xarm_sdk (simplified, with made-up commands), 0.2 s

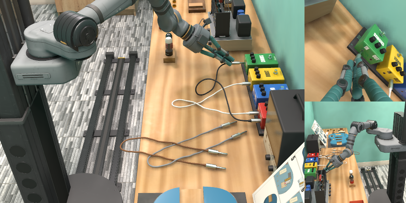R 694 230 44, 79 -2 -62, 62 -3 79, 8. Base. Camera 497 -1173 884, -7 80 -59, 100 4 -6
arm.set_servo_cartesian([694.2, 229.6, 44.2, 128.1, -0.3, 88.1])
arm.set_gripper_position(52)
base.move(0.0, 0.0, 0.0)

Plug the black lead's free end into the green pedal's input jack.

arm.set_servo_cartesian([710.7, 229.2, 45.6, 128.0, -0.4, 88.0])
arm.set_gripper_position(0)
base.move(0.0, 0.1, 0.0)
